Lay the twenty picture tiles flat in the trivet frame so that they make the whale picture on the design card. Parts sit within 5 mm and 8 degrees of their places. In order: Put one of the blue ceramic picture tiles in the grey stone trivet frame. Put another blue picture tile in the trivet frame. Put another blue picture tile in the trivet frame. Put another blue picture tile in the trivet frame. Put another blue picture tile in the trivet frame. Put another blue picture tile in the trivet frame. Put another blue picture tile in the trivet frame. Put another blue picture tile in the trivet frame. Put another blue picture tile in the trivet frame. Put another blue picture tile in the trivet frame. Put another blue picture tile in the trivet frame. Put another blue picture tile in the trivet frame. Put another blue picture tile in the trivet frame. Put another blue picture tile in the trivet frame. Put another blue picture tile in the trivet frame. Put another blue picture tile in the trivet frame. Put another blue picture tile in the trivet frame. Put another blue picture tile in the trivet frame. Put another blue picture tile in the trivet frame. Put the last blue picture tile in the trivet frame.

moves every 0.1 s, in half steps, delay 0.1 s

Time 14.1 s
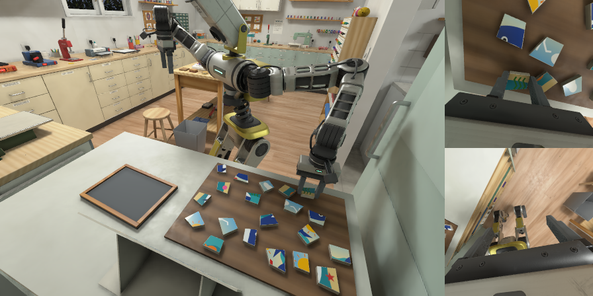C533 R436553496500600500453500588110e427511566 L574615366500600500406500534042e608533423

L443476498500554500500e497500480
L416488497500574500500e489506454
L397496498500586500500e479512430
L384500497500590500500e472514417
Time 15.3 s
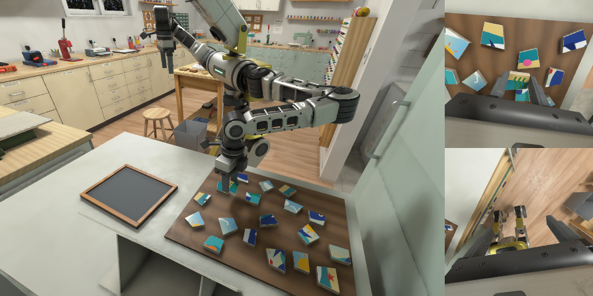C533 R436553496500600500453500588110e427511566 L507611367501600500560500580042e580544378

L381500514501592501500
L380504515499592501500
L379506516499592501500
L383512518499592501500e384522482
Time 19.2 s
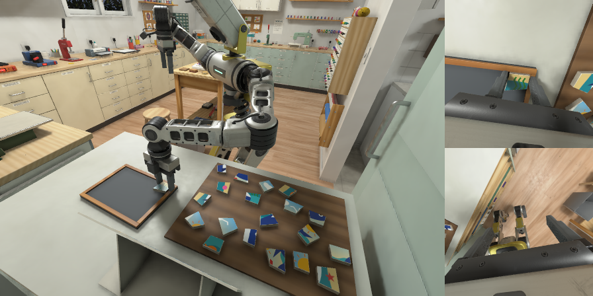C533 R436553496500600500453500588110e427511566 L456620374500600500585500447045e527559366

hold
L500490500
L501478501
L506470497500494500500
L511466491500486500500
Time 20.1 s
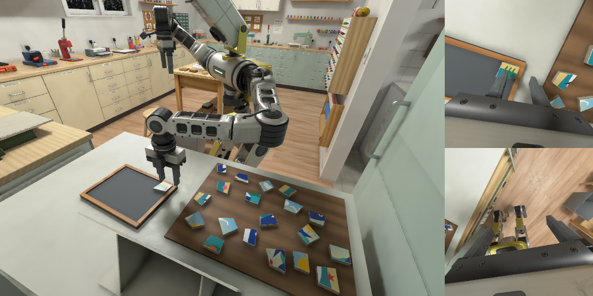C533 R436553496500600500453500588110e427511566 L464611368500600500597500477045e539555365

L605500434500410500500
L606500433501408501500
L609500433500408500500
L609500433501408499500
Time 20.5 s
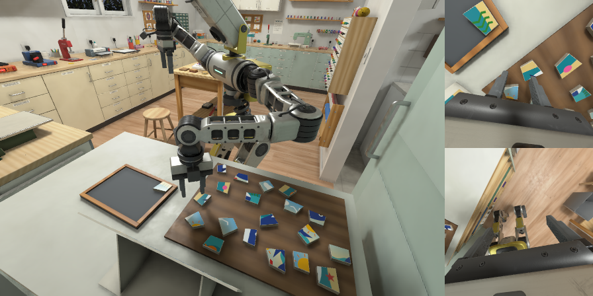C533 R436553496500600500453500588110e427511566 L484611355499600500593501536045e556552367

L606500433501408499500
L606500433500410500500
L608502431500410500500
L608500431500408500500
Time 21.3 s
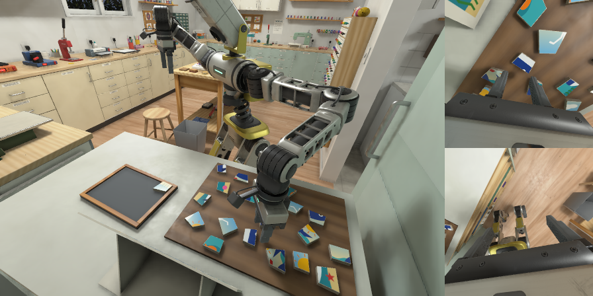C533 R436553496500600500453500588110e427511566 L532611325500600500479500598045e580544378

L605508434500410500500
L599508437500412497500
L584508447500422497500
L564508459499436499500
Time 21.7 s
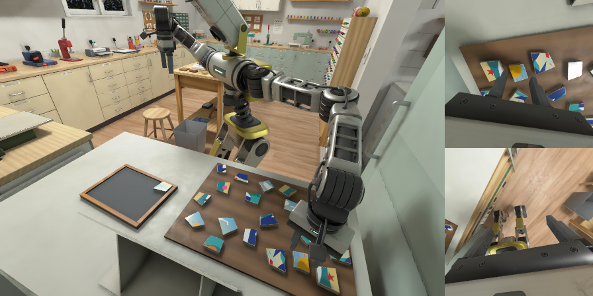C533 R436553496500600500453500588110e427511567 L557613309500600500417500556045e577545377

L539506474499458499500
L517502488500480500500
L506500497500494500500
L501500499
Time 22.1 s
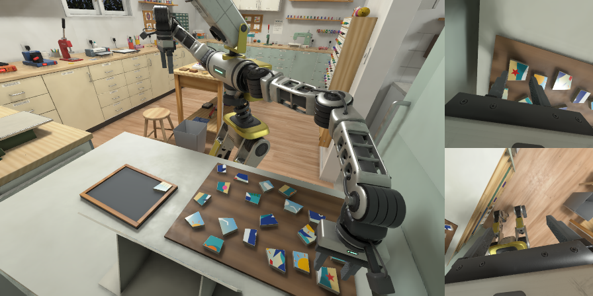C533 R436553496500600500453500588110e427511566 L565614305499600500405499532045e575546375

L500500500499500499500
hold
L500500500
hold
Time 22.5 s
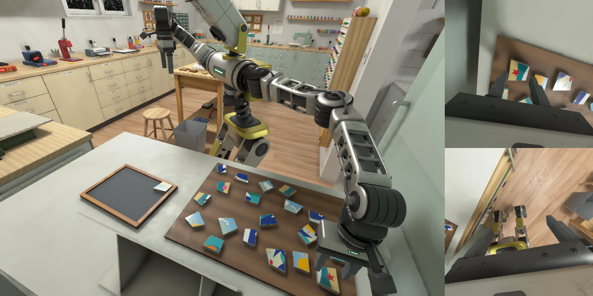C533 R436553496500600500453500588110e427511566 L565614305500600500405500531045e575546375

hold
L500510500500496500506
L501522499500494500500
L501526499500494500500
L500524500500496500500
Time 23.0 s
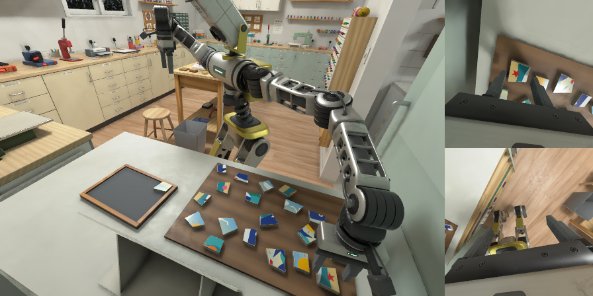C533 R436553496500600500453500588110e427511566 L565616305500600500404500529051e574546375

L500518500
L500512500
hold
hold
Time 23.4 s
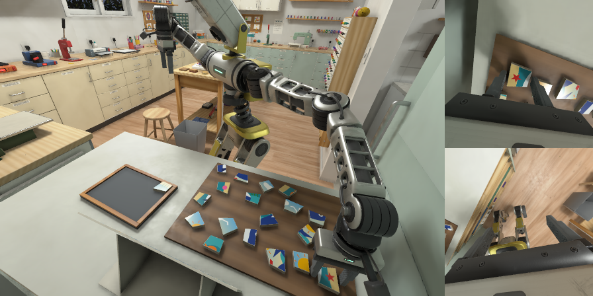C533 R436553496500600500453500588110e427511566 L565620305500600500404500528051e573547374

hold
L500500500500500500485
hold
hold
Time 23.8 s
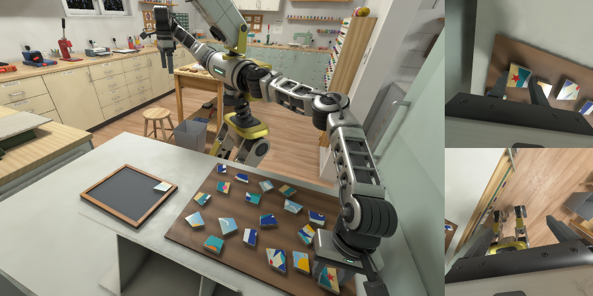C533 R436553496500600500453500588110e427511566 L565620305500600500404500528042e573547374

hold
L500500500500500500493
L500500500500500500504
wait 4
L500490500
L500478500
L496470501500498500500
L487468507
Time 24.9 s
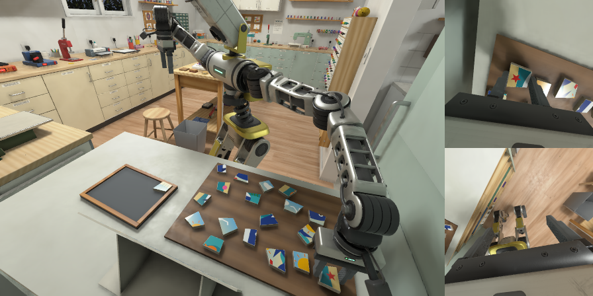C533 R436553496500600500453500588110e427511566 L565617305500600500404500527042e574546375

L468470519500494500500
L447476532501490501500e524494515
L423486545501486501500e522496515
L405496556500480500500e516498510
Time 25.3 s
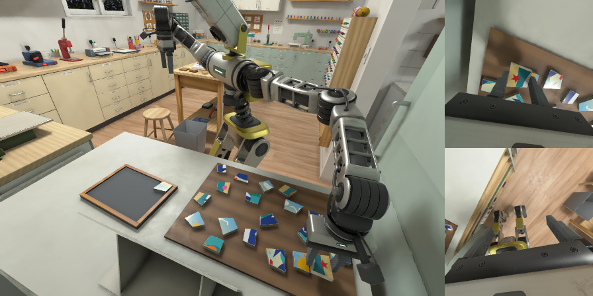C533 R436553496500600500453500588110e427511566 L558612309500600500403500523042e578545377

L394500561500472500500
L389500563501464501500
L391500564501460501500
L391500564501456501500
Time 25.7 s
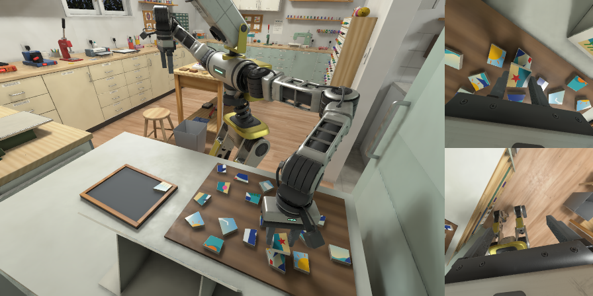C533 R436553496500600500453500588110e427511566 L536611321500600499400500503042e579544378

L391500564501454501500
L391500564501454499500
L389500563500454500500
L391500561500454500500
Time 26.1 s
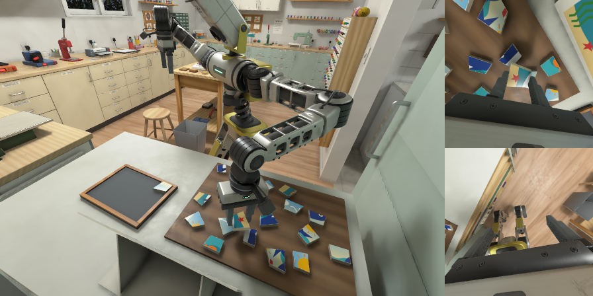C533 R436553496500600500453500588110e427511566 L512611336500600500405500470042e572546374

L392500563501454501500
L391500564501454501500
L391500564500454500500
L389500563500456500500e408518481
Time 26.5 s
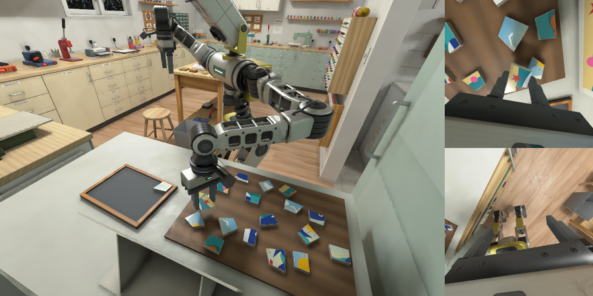C533 R436553496500600500453500588110e427511566 L488611350500600500420500440042e558551368

L391502561501460501500
L392506563501462501500
L394512561500468500500
L399514558500474500500
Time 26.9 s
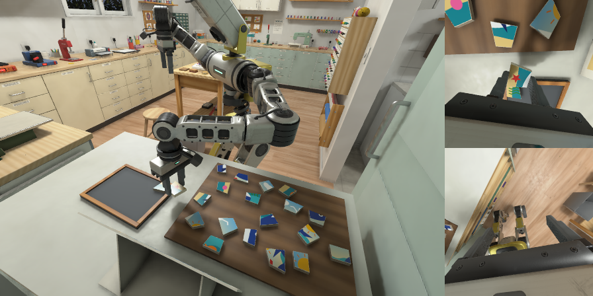C533 R436553496500600500453500588110e427511566 L464612364500600501442500418042e536556365

L416516550500482500500
L436514538499488501500
L462510522
L482504510500498500500
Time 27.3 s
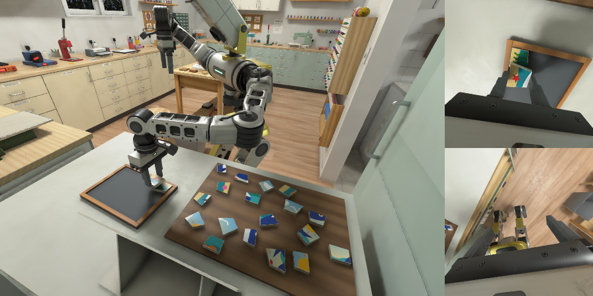C533 R436553496500600500453500588110e427511566 L444615375500600500455500411042e515560368

hold
L499500501
hold
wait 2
L501502499
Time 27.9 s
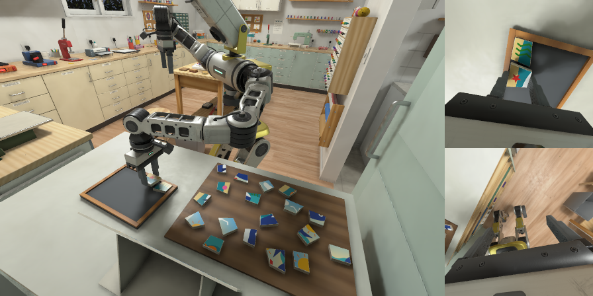C533 R436553496500600500453500588110e427511566 L443616376500600500456500410042e514560369

L500506500
L500510500
L500510500
L500510500
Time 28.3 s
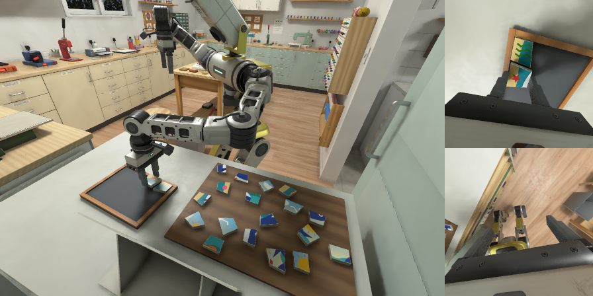C533 R436553496500600500453500588110e427511566 L443617376500600500456500410042e514560369

L503506500
L504504499
L501506499
L500508500
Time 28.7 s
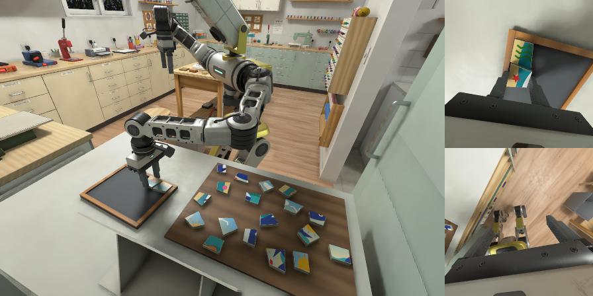C533 R436553496500600500453500588110e427511566 L443619376500600500456500410042e515561369

L501508501
L503506503
L501504501
hold
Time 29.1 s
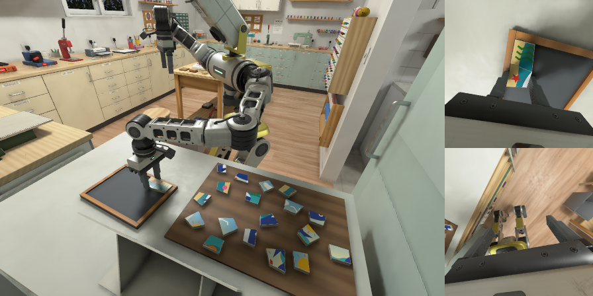C533 R436553496500600500453500588110e427511566 L444620376500600500456500410042e515562369

L500502500
hold
hold
L500502500500500500510
L500502500500500500503
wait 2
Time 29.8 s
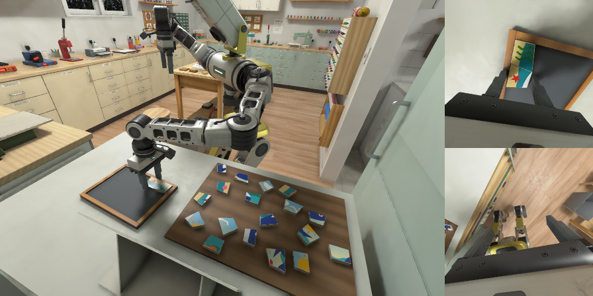C533 R436553496500600500453500588110e427511566 L444620376500600500456500410045e515562369

hold
hold
L500490500
L500478500
L504468499500506500500
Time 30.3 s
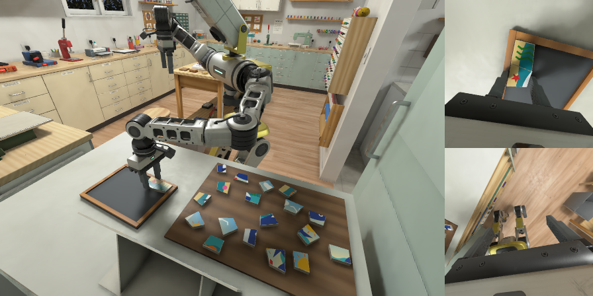C533 R436553496500600500453500588110e427511566 L444618376500600500456500410045e515561369

L508466497500514500500
L524470492500534500500
L542476485501556501500
L566484475501576501500
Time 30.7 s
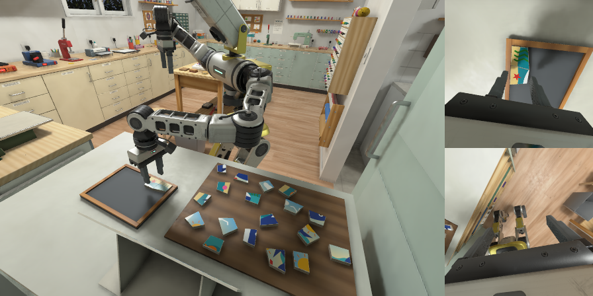C533 R436553496500600500453500588110e427511566 L447612375500600500439500420045e518559368

L583494469500588500500
L596502464500592500500
L601506464500594500500
L598508464500594500500
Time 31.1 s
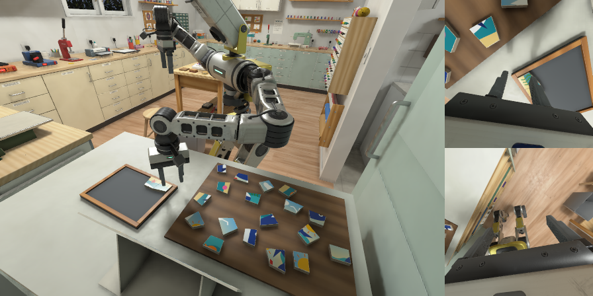C533 R436553496500600500453500588110e427511566 L469612367500600500401500483045e541555365

L590508467500592500500
L572508475499582499500
L551508482499568499500
L531506488500544500500
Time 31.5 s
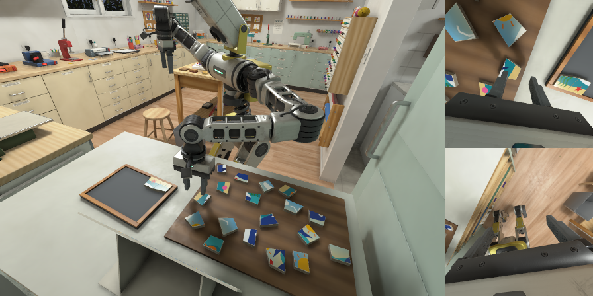C533 R436553496500600500453500588110e427511566 L485613361500600500409500542045e557552367

L514502494500522500500
L504500499500510500500
hold
hold
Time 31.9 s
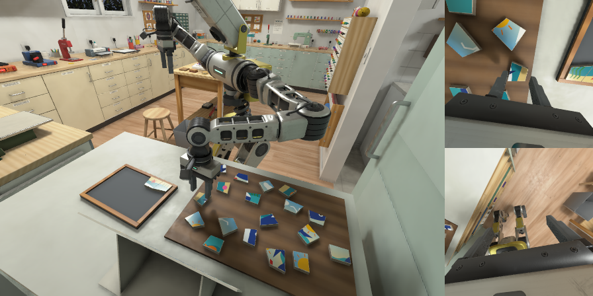C533 R436553496500600500453500588110e427511566 L487613360499600500415499552045e559552368

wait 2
L501512499501498499505
L501522499
L501526501500500500500
L500524500
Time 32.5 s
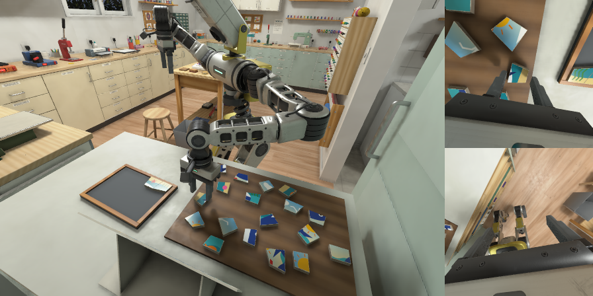C533 R436553496500600500453500588110e427511566 L487616360500600501414500551050e558552368

L500518500
L500512500
L500506500
hold
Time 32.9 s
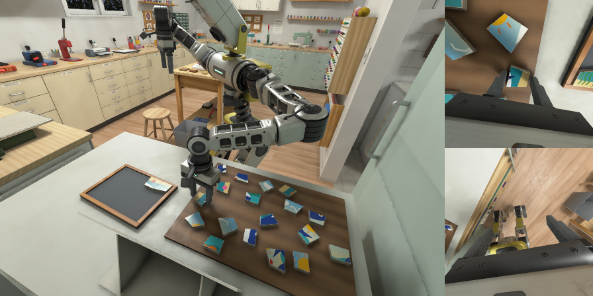C533 R436553496500600500453500588110e427511566 L487620360500600500414500552050e558553368

hold
L500500500500500500485
hold
hold
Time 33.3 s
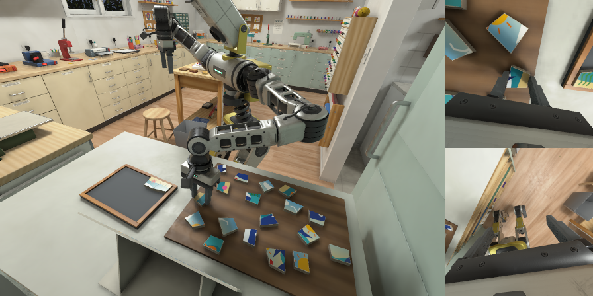C533 R436553496500600500453500588110e427511566 L487620360500600500414500552040e558553368

hold
hold
L500500500500500500493
L500500500500500500504
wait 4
L500490500
L500478500
L496470501500504500500
L487468504500512500500
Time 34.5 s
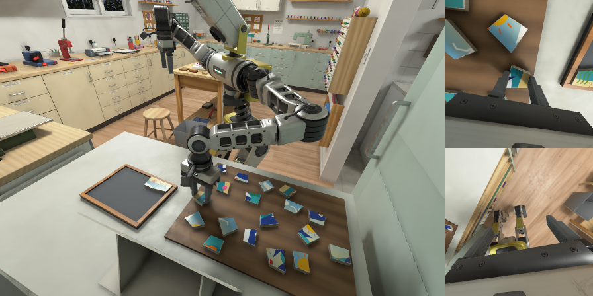C533 R436553496500600500453500588110e427511566 L487618360500600500414500552040e558553368

L465470513500532500500e467500491
L440476522500552500500e442500486
L414486531499570499500e418510485
L396496539500580500500
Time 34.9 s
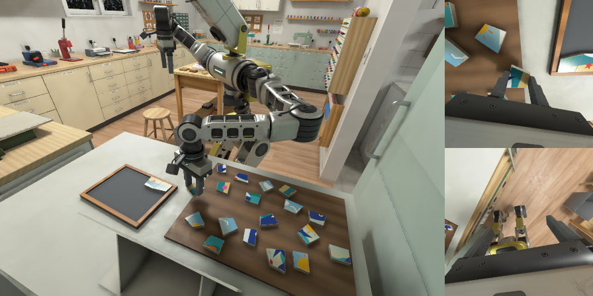C533 R436553496500600500453500588110e427511566 L477611364500600500434500575040e546553365

L386504543500586500500
L382506545499588501500
L383512543500588500500
L389516540501586501500
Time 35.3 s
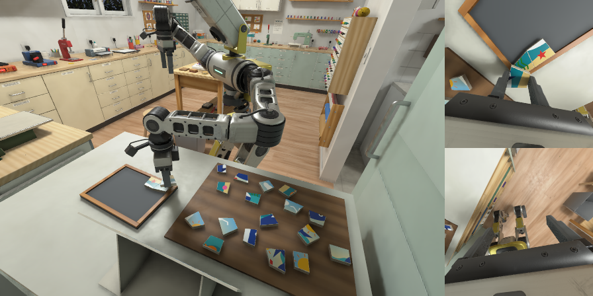C533 R436553496500600500453500588110e427511566 L456612372501600500485500599040e527556366

L407516536501576501500
L430514527500560503500
L458510515500538503500
L480504506499520501500
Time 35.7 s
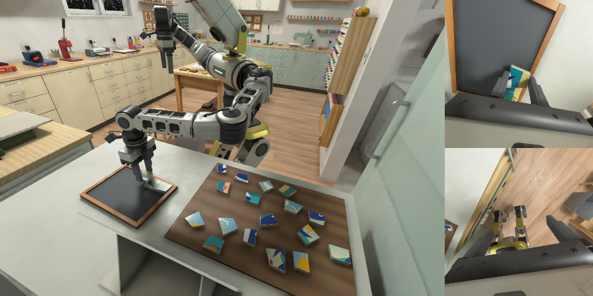C533 R436553496500600500453500588110e427511566 L435615380501600501540499592040e506559372

L493500502500508500500
hold
L500500500
hold
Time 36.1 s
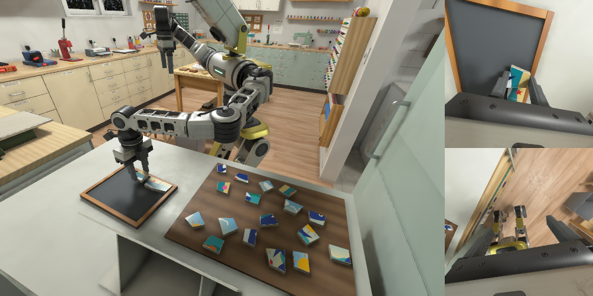C533 R436553496500600500453500588110e427511566 L432616381501600500549499587040e504559373

hold
L501502501
L501508501
L503510500500502500500
L503510500
L503508500
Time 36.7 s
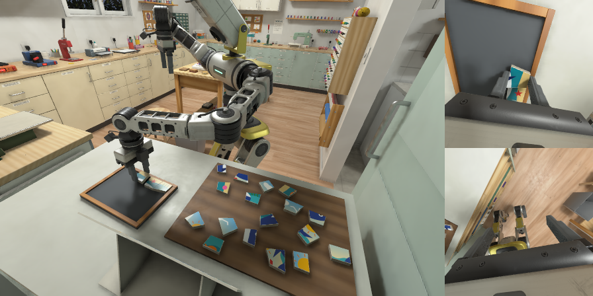C533 R436553496500600500453500588110e427511566 L433617381501600500549499587040e504560373

L503506500
L501506499
L501508499
L501508501
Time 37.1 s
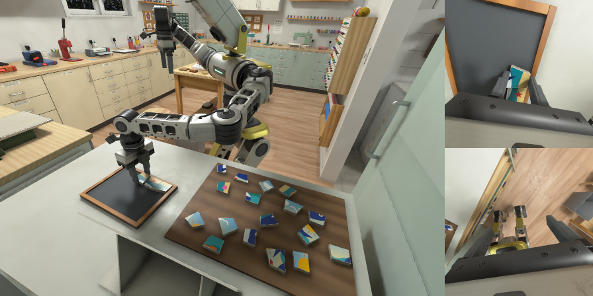C533 R436553496500600500453500588110e427511566 L433619381500600501549499587040e504560373

L501508504
hold
L500502500
L500502500
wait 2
L500502500500500500510
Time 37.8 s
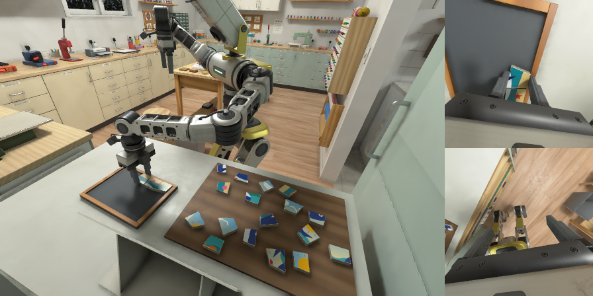C533 R436553496500600500453500588110e427511566 L433620382500600500549499587040e505561373

L500502500500500500503
hold
hold
hold
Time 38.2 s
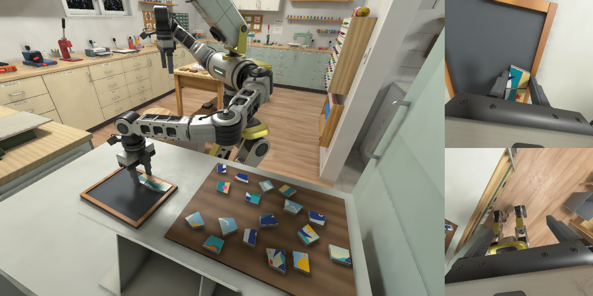C533 R436553496500600500453500588110e427511566 L433621382500600500549499587043e505561373

hold
L500490500
L500478500
L504468499500502500500
L514466500500506500500
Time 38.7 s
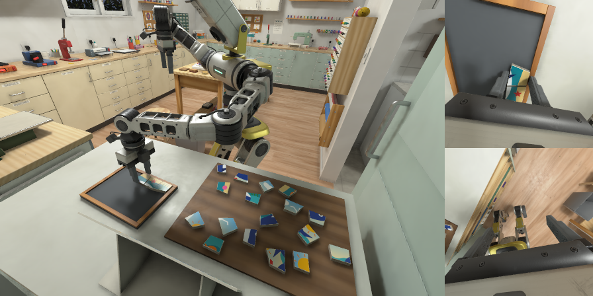C533 R436553496500600500453500588110e427511566 L434617382500600500549500587043e505560373

L537470496500516500500
L561476492500526500500
L589486488500540500500
L610496487500554500500
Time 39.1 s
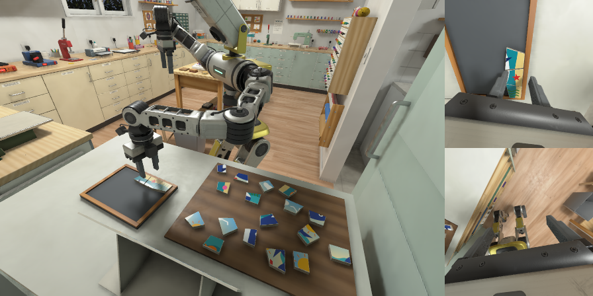C533 R436553496500600500453500588110e427511566 L444611380500600500562500578043e512557369

L621500486500562500500
L624500486500566500500
L626502488501568499500
L624506486501568499500
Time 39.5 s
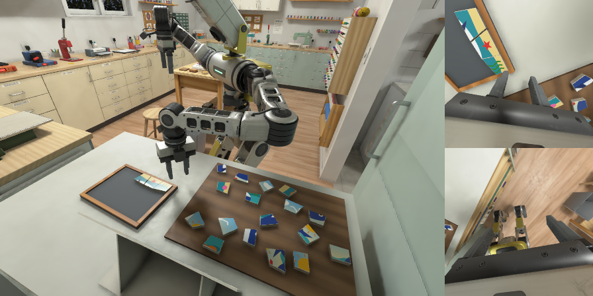C533 R436553496500600500453500588110e427511566 L474611377499600500594501535043e545554365

L623508485501564499500
L619508486501558499500
L599508490501546499500
L573508493500534500500
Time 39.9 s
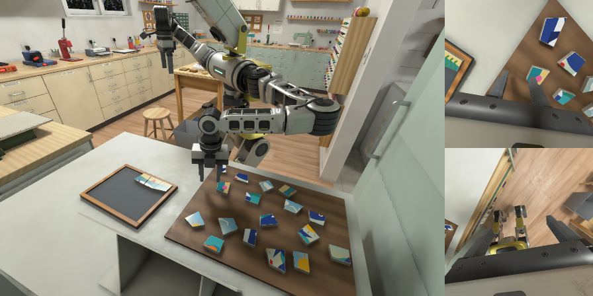C533 R436553496500600500453500588110e427511566 L496613374500600500600501497043e565549370

L544506495499520499500
L523504497500510497500
hold
L501500499500500500500
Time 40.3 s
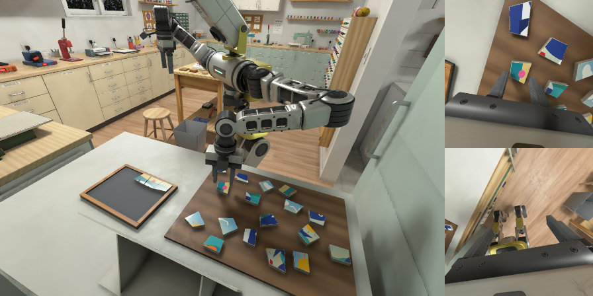C533 R436553496500600500453500588110e427511566 L505614373500600500599500483043e575546376

hold
hold
hold
L499510499500500500506
L499520499500498500500
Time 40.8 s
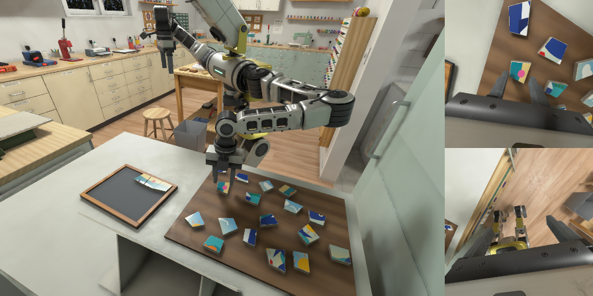C533 R436553496500600500453500588110e427511566 L505614373500600500599500483043e576545376

L500526497
L499524499
L500518500
L500512500
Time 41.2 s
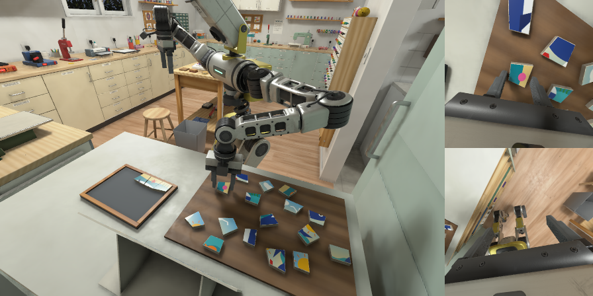C533 R436553496500600500453500588110e427511566 L505619373500600500599500484049e574546375

hold
hold
hold
L500500500500500500485
hold
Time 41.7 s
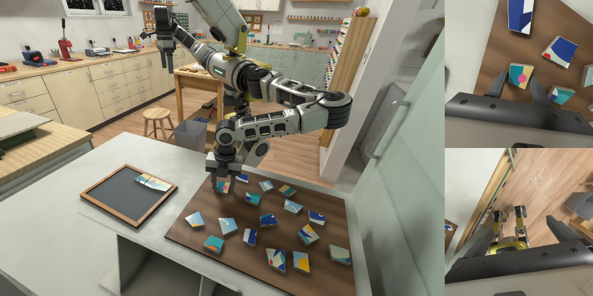C533 R436553496500600500453500588110e427511566 L505620373500600500599500484040e574546375

hold
hold
L500500500500500500493
L500500500500500500504
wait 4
L500490500
L499478499
L494470500500498500500
